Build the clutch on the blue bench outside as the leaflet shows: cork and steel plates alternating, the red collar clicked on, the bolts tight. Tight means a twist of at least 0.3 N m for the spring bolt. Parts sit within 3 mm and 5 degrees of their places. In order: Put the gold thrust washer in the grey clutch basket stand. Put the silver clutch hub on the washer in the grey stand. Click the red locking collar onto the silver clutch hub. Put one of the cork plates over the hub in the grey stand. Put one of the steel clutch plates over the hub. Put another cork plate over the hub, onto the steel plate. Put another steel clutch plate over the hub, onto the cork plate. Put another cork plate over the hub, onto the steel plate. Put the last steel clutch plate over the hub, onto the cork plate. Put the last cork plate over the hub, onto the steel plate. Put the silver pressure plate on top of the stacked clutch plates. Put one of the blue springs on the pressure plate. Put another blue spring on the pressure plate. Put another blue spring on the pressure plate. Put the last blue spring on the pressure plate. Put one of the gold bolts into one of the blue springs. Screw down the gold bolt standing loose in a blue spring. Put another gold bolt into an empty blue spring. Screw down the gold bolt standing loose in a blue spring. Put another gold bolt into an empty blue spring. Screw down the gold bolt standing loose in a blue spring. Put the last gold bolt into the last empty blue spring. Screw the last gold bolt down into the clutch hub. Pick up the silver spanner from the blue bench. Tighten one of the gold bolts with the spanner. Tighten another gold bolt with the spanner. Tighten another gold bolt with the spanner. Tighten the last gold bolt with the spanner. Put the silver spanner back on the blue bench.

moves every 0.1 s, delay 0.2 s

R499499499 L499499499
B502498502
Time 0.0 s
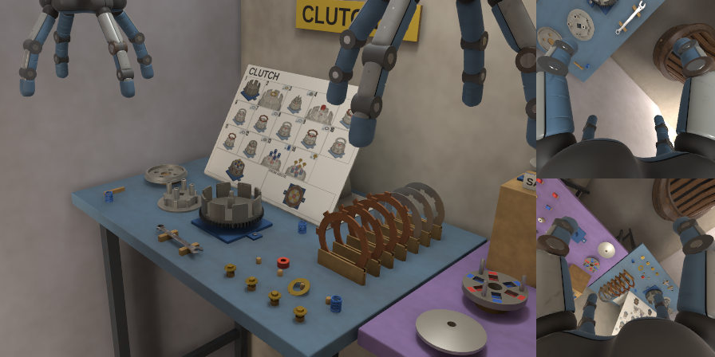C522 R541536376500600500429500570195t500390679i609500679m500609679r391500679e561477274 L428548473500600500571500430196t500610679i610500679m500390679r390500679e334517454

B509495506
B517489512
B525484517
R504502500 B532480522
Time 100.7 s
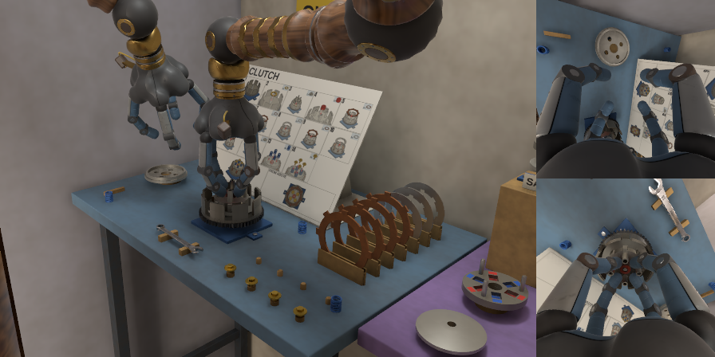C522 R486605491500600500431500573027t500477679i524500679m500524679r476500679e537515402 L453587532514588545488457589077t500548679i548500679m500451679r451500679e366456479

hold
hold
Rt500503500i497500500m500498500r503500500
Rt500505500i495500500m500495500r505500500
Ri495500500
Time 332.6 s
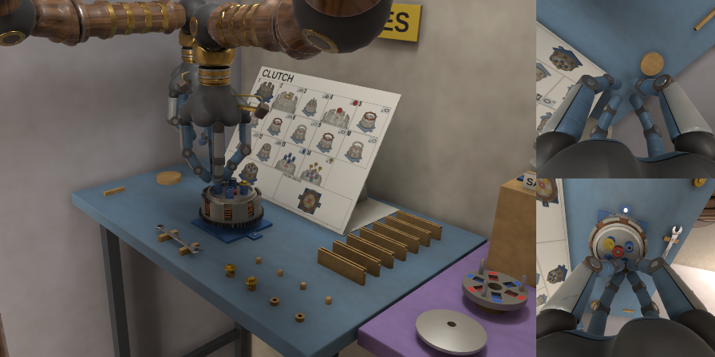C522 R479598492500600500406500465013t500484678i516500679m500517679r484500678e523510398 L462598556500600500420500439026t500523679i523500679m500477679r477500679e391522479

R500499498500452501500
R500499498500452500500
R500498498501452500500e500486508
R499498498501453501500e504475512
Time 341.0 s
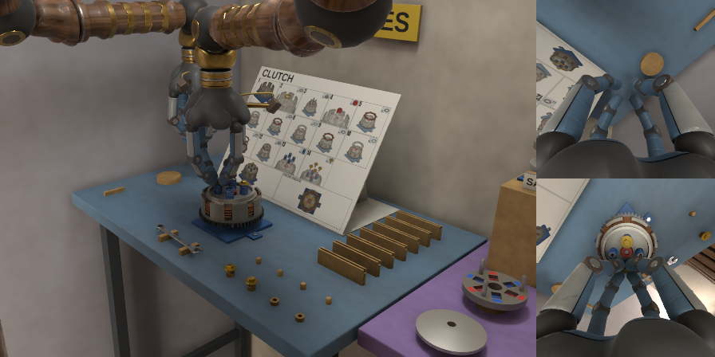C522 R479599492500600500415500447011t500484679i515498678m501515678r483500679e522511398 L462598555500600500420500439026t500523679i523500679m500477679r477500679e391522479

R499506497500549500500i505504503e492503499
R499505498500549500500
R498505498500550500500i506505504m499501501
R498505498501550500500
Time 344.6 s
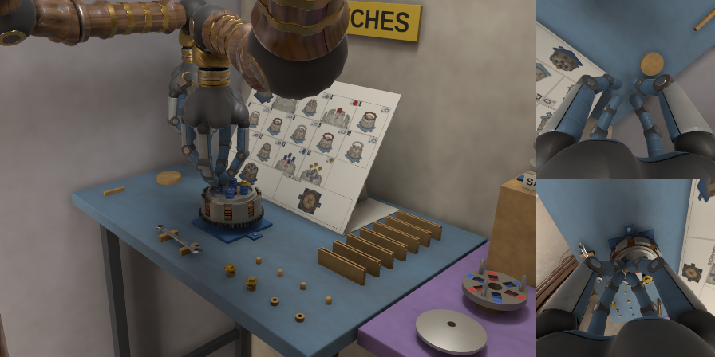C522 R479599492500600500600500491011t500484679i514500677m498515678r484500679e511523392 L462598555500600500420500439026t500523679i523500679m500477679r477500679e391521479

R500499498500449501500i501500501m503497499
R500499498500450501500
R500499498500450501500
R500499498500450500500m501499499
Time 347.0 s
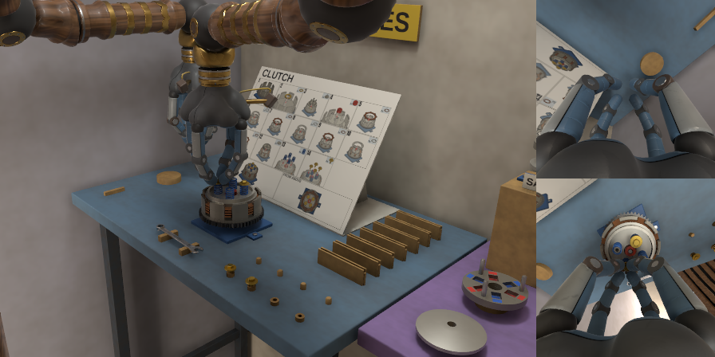C522 R479599492500600500467500406012t500484679i516500679m500516679r484500679e524509399 L462598556500600500420500439026t500523679i523500679m500477679r477500679e391522479

R501502499500472501500
R501506499500494501500
R500506498500519500500e488512497
R500505497500538500500i501499501e488516495
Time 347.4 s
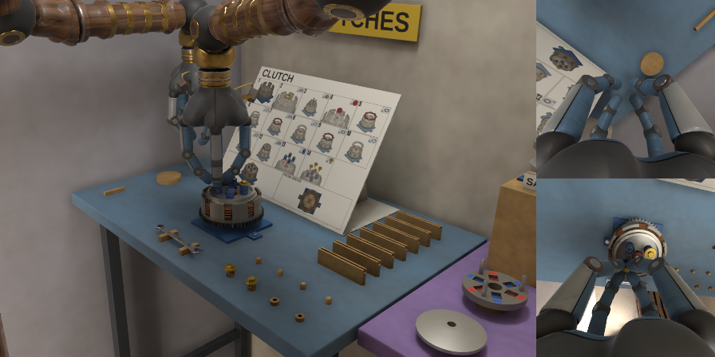C522 R479599492500600500508500400012t500484679i515501678m500516678r484500679e525503401 L462598555500600500420500439026t500523679i523500679m500477679r477500679e391521479

R499505497500547500500e490512496
R499505497500549500500m500501501
R499505497500549500500i502501502
R499505497500549500500
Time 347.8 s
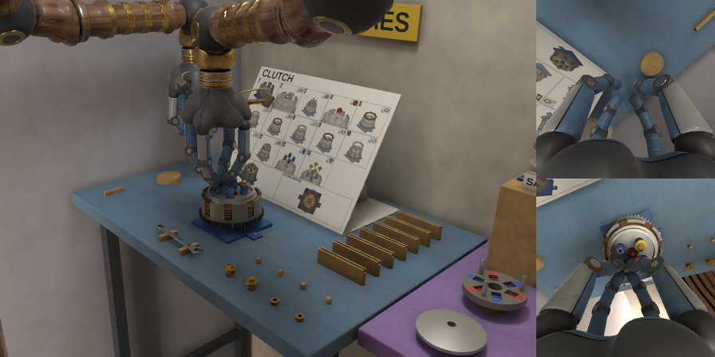C522 R479600492500600500448500415012t500484679i515499678m501516678r484500679e524508400 L462598555500600500420500439026t500523679i523500679m500477679r477500679e391522479

R499505497500549500500i502502502r500499500
R499505497500549500500m499501501e492504499
R499505497500549500500i503503502
R499505498500549500500i503504502m499501501
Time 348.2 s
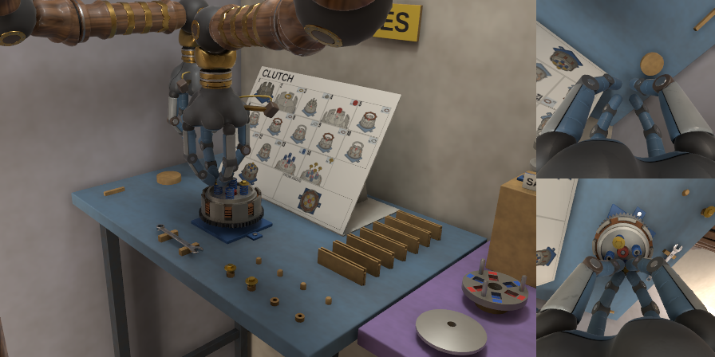C522 R479600492500600500404500471013t500483679i515498678m500516679r484500679e522510399 L462598555500600500420500439026t500523679i523500679m500477679r477500679e391521479

R498505498500549500500
R498505497501549500500i503505502r500501500
R499505497501550500500
R499504498500550500500i504505502m501499499e491503500
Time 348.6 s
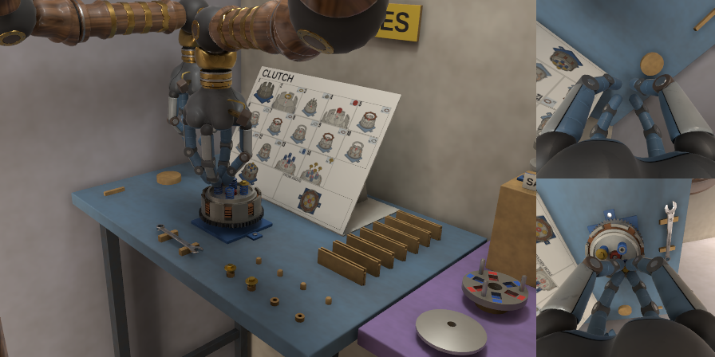C522 R479600492500600500409500542015t500483679i515498678m499517680r484499679e521513397 L462598555500600500420500439026t500523679i523500679m500477679r477500679e391521479

R499503498500551500500i501503501e491501502
R498502497500551500500
R498502497500551500500t500504498i498500499m500499499
R499502497500551500500i497498499
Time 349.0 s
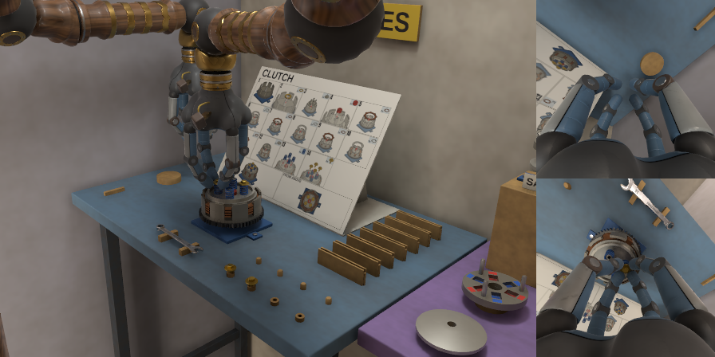C522 R479600492500600500462500592016t500481680i520503681m500517679r483501679e519515396 L462598556500600500420500439026t500523679i523500679m500477679r477500679e391522479

R499501497500551500500i497497498m500498499r502499499
R498501497500551500500t500505497i497497498r503499499
R498501498500551499500i497497498
R499501498500551499500t500505498i497497498m500497499r504498499e490501499
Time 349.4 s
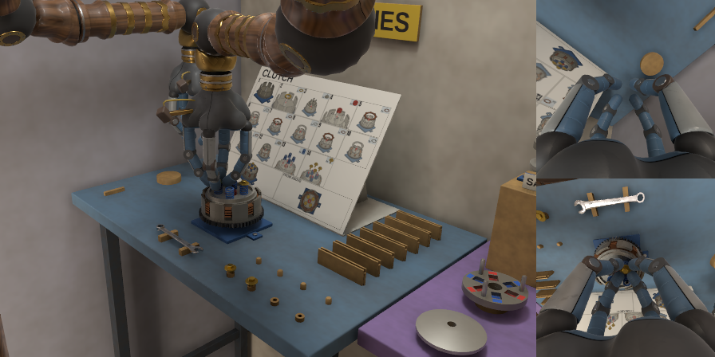C522 R479600492500600500544500590016t500482679i518501680m500518679r481501680e517518395 L462598556500600500420500439026t500523679i523500679m500477679r477500679e391521479

R499502497501551500500t500505498
R499502497501551500500t500506498r505498498
R499501498500551500500i497499499m500496499r506498498e491500501
R499501498500551500500m501495498r506498497
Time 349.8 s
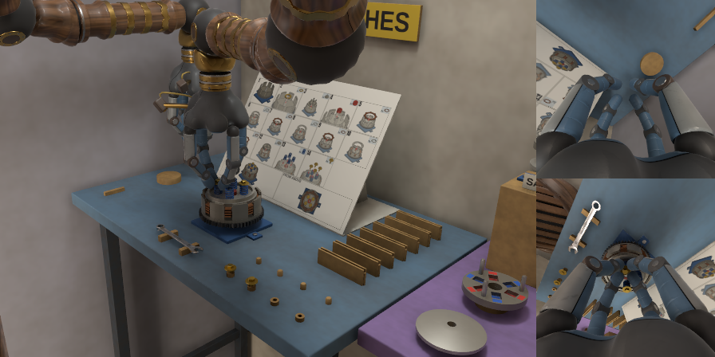C522 R479601492500600500590500544016t500483679i517500679m500519680r481501680e514521393 L462598555500600500420500439026t500523679i523500679m500477679r477500679e391522479

R500501498500551500500m501494498r507498497
R500502497500551500500m501493497
R499502497500551499500i496499498r507497496
R499501497500551499500m500492496r507497496
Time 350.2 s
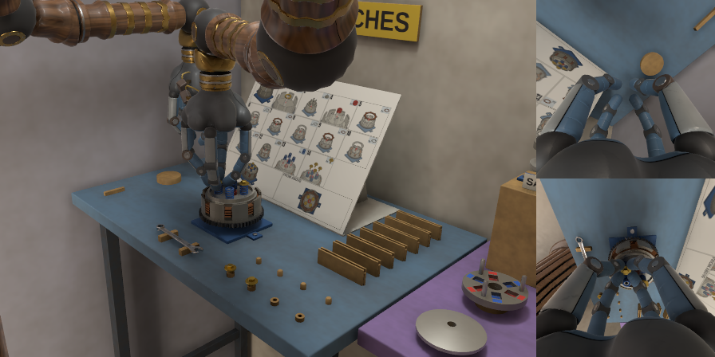C522 R479601492500600500595500470015t500484679i518499679m500519680r482501680e512523393 L462598556500600500420500439026t500523679i523500679m500477679r477500679e391522479

R499499497500538500500i495500498r507497496
R499494497500517500500m499491496e499496502
R499488497i494501497m497490495
R500482498t500501498r502501499
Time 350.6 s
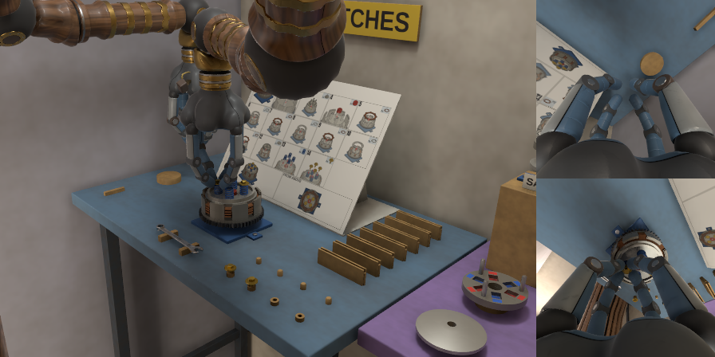C522 R479599492500600500568500427013t500486678i518499680m502518680r486498677e510524392 L462598556500600500420500439026t500523679i523500679m500477679r477500679e391522479

R500485497500501500500t500498500i500501500m499499499r498501501
Rt500497501i502501501m500504502r497502502
Rm500505502
R501499499i502500501r498501501
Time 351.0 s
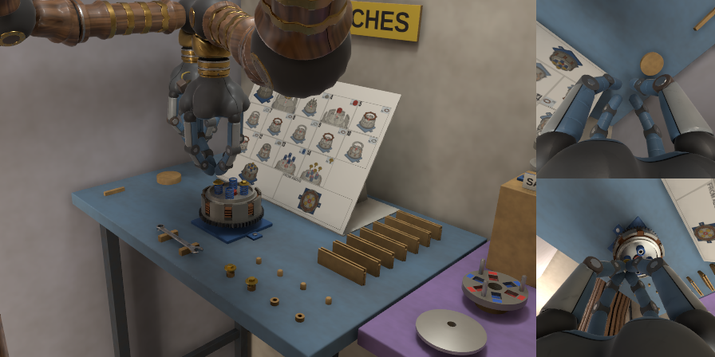C522 R479594492500600500567500426008t500485678i514500678m500512677r486499678e511524392 L462598556500600500420500439026t500523679i523500679m500477679r477500679e391522479

Rt500499501i502500501m500503501
R500496496500497500500t500493500i507500500m500507500r493500500
R501492493500493500500t500491500i509500500m500509500r491500500
R503489488500485500500t500493500
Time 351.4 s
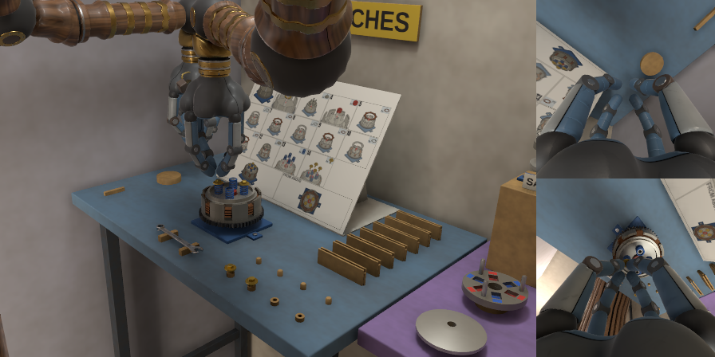C522 R479594492500600500569500427016t500482679i517500679m500517678r483500679e511524392 L462598556500600500420500439026t500523679i523500679m500477679r477500679e391522479

R506487481500476500500
R508491475500470500500
R510500470500467500500e522516484
R511508467499465500500e523517481
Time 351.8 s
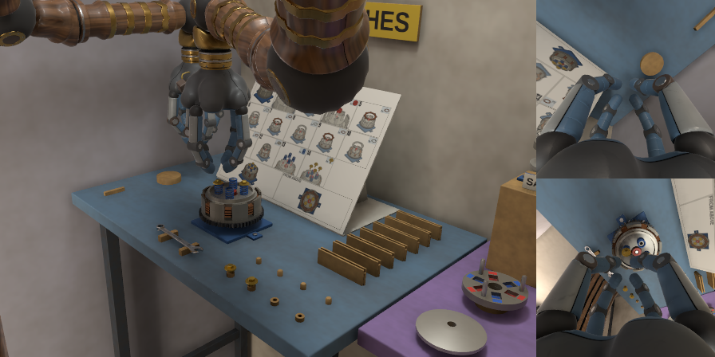C522 R481589485500600500589500453030t500475679i524500679m500525678r475500679e518529387 L462598556500600500420500439026t500523679i523500679m500477679r477500679e391522479

R512513465499465500500e521518478
R511516464499465500500e520518476
R511516464499465500500e519516476
R511516465499466500500e518515476
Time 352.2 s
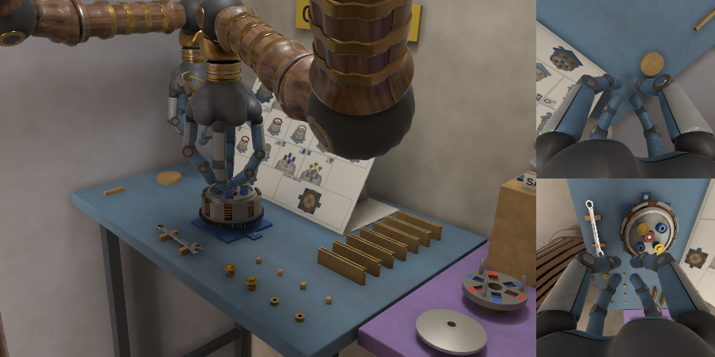C522 R486594470500600501600500505030t500475679i525500679m500525679r475500679e528539375 L462598556500600500420500439026t500523679i523500679m500477679r477500679e391521479

R511516465499466500500e518514476
R512516464499465500500
R512515465499465500500
R512515465499466500500
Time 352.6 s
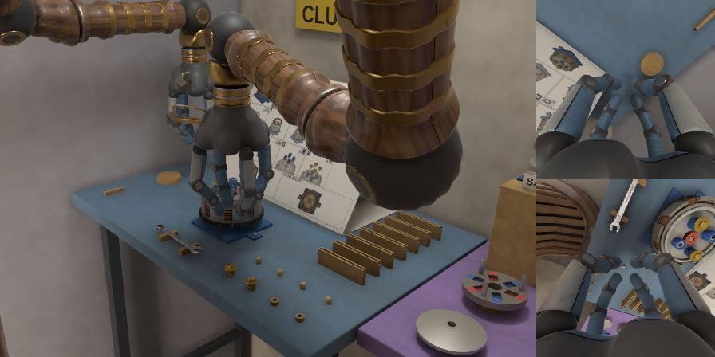C522 R490601455500600501584499555030t500475679i525500679m500525679r475500679e536547362 L462598555500600500420500439026t500523679i523500679m500477679r477500679e391522479

R511516465499466500500e517509475
R511515466499467500500e518506476
R511514467499468500500e516505477
R509511474499474499500e513503483
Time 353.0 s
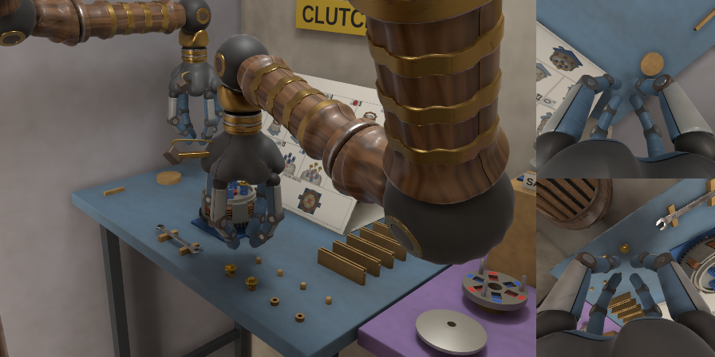C522 R494608441500600501545499589030t500475679i525500679m500525679r475500679e543552348 L462598555500600500420500439026t500523679i523500679m500477679r477500679e391522479

R506508482499483499500e509500491
R503504490499491500500
hold
hold
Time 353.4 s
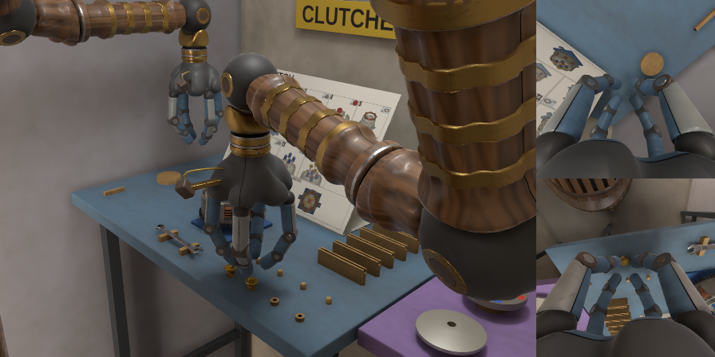C522 R497612433500600501518499598030t500475679i525500679m500525679r475500679e547554341 L462598556500600500420500439026t500523679i523500679m500477679r477500679e391521479

hold
R501504499
R501509499499501499500
R500514498
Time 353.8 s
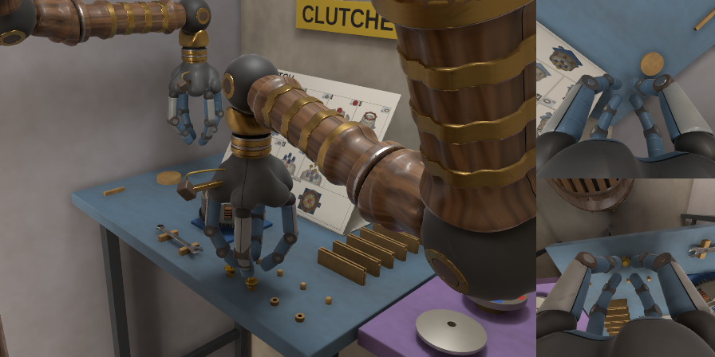C522 R497613433500600500518500598030t500475679i525500679m500525679r475500679e547554341 L462598556500600500420500439026t500523679i523500679m500477679r477500679e391521479

R499516499
R500515499
R500512498
R500506498
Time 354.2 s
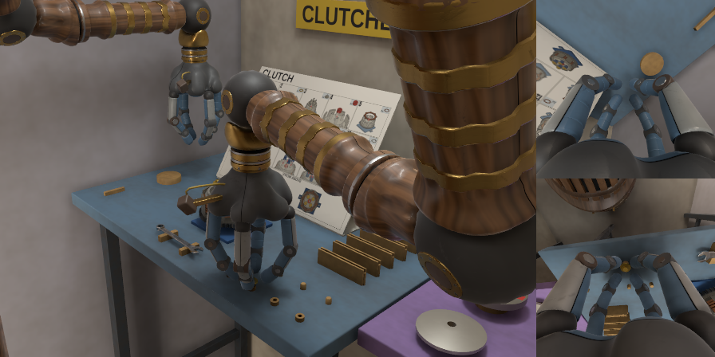C522 R497619433501600499519501598030t500475679i525500679m500525679r475500679e545554341 L462598556500600500420500439026t500523679i523500679m500477679r477500679e391521479

hold
R501499499
hold
hold
hold
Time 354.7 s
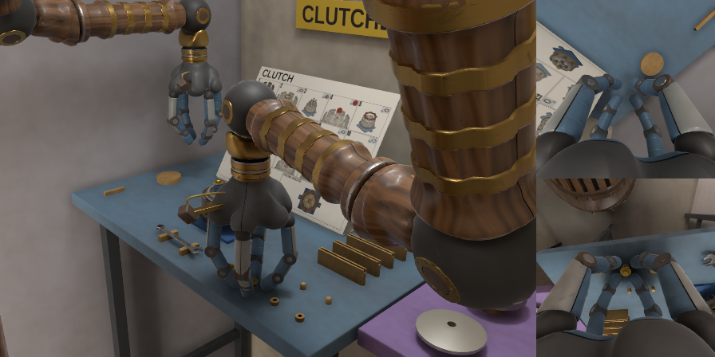C522 R497621433501600499519501598030t500475679i525500679m500525679r475500679e545555340 L462598556500600500420500439026t500523679i523500679m500477679r477500679e391521479

R499499499t500505500i495500500m500496500r505500500
hold
R499499499t500505500i495500500m500495500r505500500
Rt500504500i495500500m500495500r505500500
Rm500495500
Rt500501499i498500499m500499499r502500499
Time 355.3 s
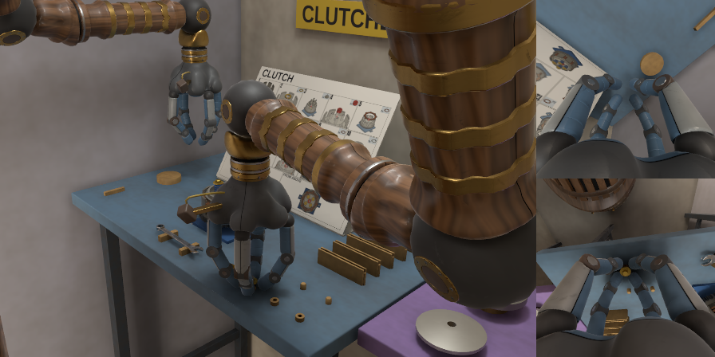C522 R497621433501600499519501598020t500481679i520500679m500521679r480500679e545555341 L462598556500600500420500439026t500523679i523500679m500477679r477500679e391521479

Rt500500499
R500499498
R500494498i499500499
R500487499
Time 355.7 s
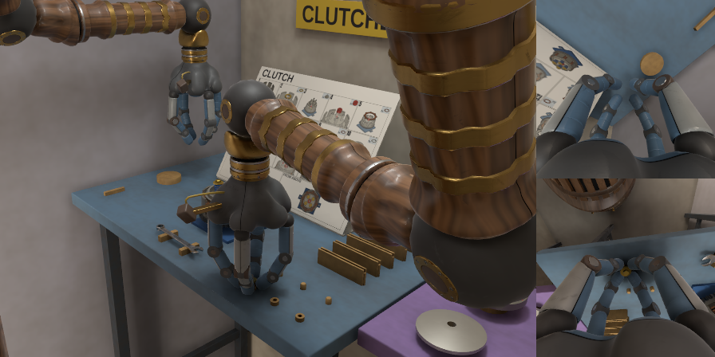C522 R497621433501600499519501598019t500481678i519500679m500520678r481500679e545555340 L462598556500600500420500439026t500523679i523500679m500477679r477500679e391521479

R500479500500499500500e507494508
R499473502500497500500e509491513
R497471508500490500500e510486521
R493472516500483500500e509480531
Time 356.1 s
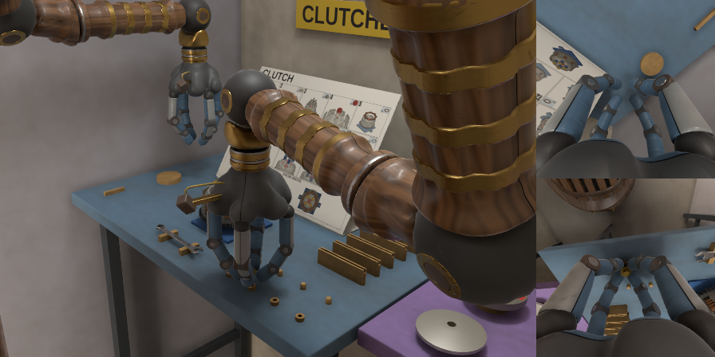C522 R497614433501600500517500598019t500481678i519500679m500520678r481500679e547553343 L462598555500600500420500439026t500523679i523500679m500477679r477500679e391522479

R482474523500476500500e505474542
R472477530500471501500e499469550
R469479535500468501500e493465553
R472481538500467500500e488463552
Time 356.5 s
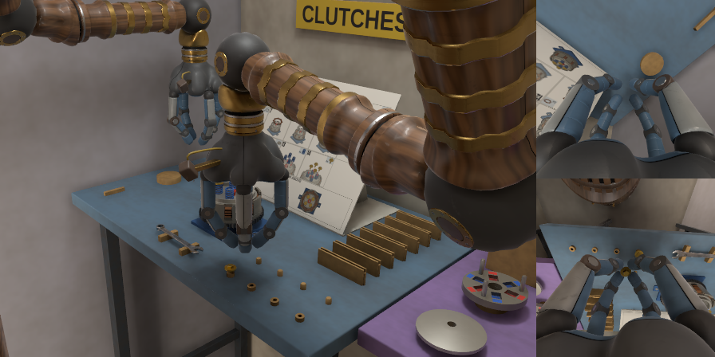C522 R491603442501600500488500599019t500481678i519500679m500520678r482500679e549542359 L462598555500600500420500439026t500523679i523500679m500477679r477500679e391522479

R481484542501467500500e487462548
R491485547501467501500
R502486550501467501500
R508488552501467501500
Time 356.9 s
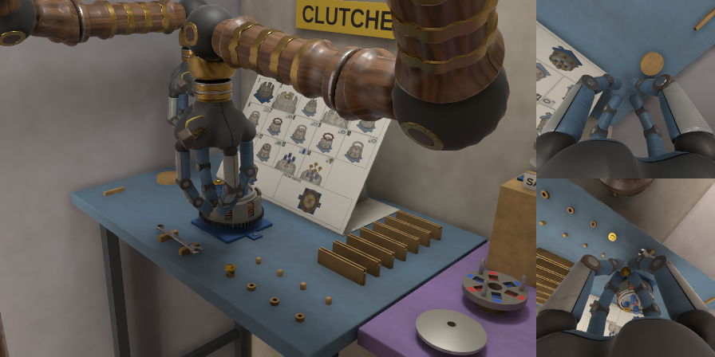C522 R481595460502600499442502581019t500481678i519500679m500520678r482500679e544526381 L462598556500600500420500439026t500523679i523500679m500477679r477500679e391521479

R511490553501466501500
R511494551501467501500
R509502545501469500500
R506509536502473500500
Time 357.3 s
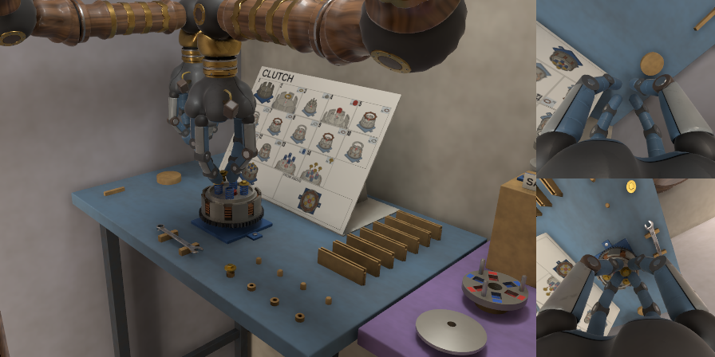C522 R484591483501600499409501542019t500481678i519500679m500520678r482500679e535510395 L462598556500600500420500439026t500523679i523500679m500477679r477500679e391521479

R503511523502481500500
R502510511502489500500
R502506503502495499500
hold
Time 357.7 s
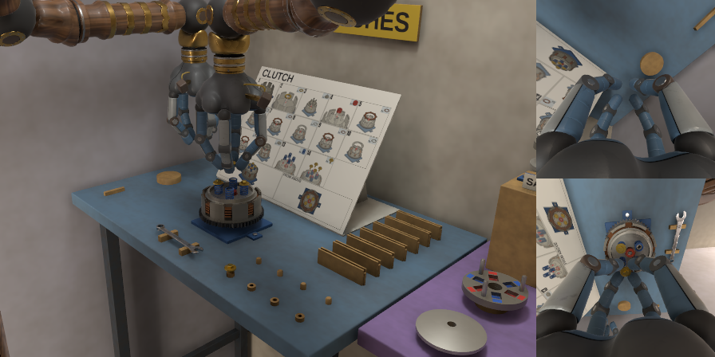C522 R486594498501600499400501509019t500481678i519500679m500520678r482500679e523504402 L462598556500600500420500439026t500523679i523500679m500477679r477500679e391521479

hold
hold
hold
hold
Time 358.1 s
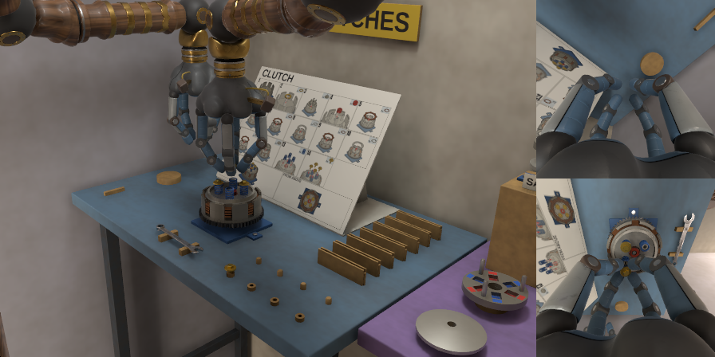C522 R486596498501600501400501506019t500481678i519500679m500520678r482500679e523504401 L462598555500600500420500439026t500523679i523500679m500477679r477500679e391521479

R502501498496501503500
R503503499492501506500
R501503500492501506500
R500502499495501504500
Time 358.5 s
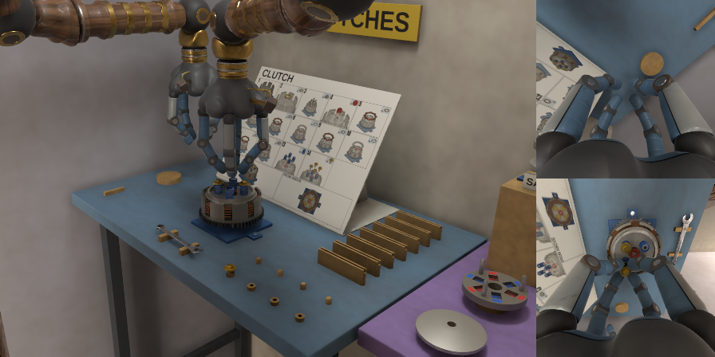C522 R487597498497600495400497507019t500481678i519500679m500520678r482500679e517502403 L462598555500600500420500439026t500523679i523500679m500477679r477500679e391521479

R499499496497500502500
Re475489502
hold
hold
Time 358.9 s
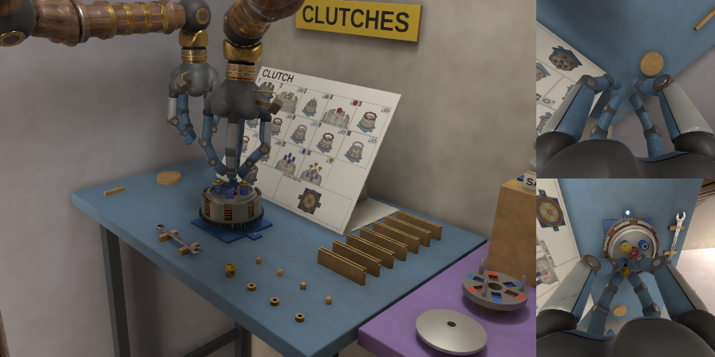C522 R486598499492599489401493507019t500481678i519500679m500520678r482500679e500495407 L462598556500600500420500439026t500523679i523500679m500477679r477500679e391522479

hold
hold
R500499493e494498499
R500502493e489498498
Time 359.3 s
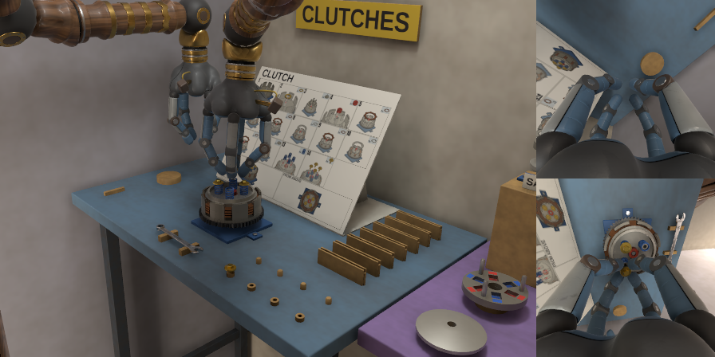C522 R487598499492599489401493508019t500481678i519500679m500520678r482500679e501495407 L462598556500600500420500440026t500523679i523500679m500477679r477500679e391522479

R501503493501501500500e489501499
R501504492e497503498
R501502492e503504499
R501500493e503503499
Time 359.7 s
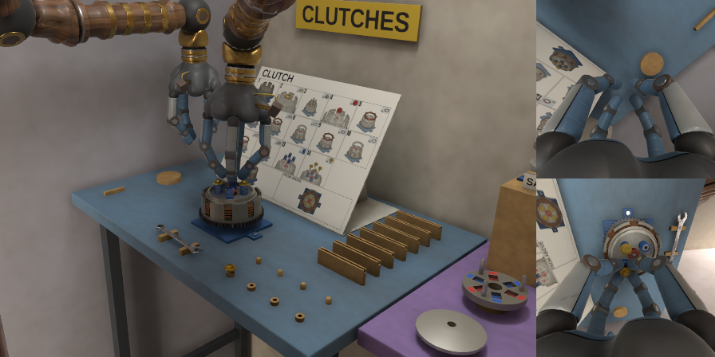C522 R487600499492599489401493508018t500482678i518500678m500520678r482500678e498495407 L462598556500600500420500439026t500523679i523500679m500477679r477500679e391521479

Re500500500
Rt500502501i499500501m500497501r501500501
Rt500500501i499500500m501500500r501500500
Rt500501500m501500500
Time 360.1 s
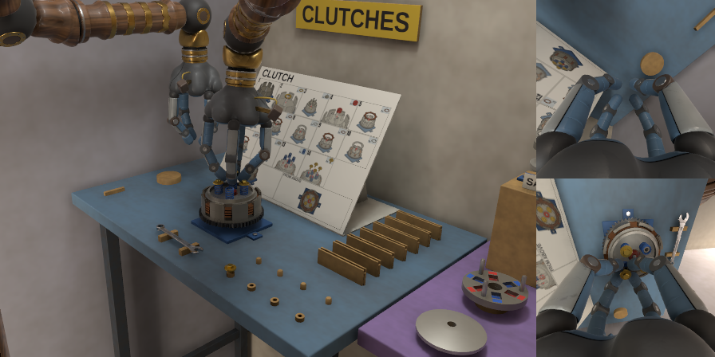C522 R487601499492599489401493508017t500482679i518500678m500519678r482500679e499496407 L462598556500600500420500439026t500523679i523500679m500477679r477500679e391522479

Rm500499500
Rt500502500i499500500m500498500r501500500
R501497493t500501500
R501497492
Rt500501499r501500499
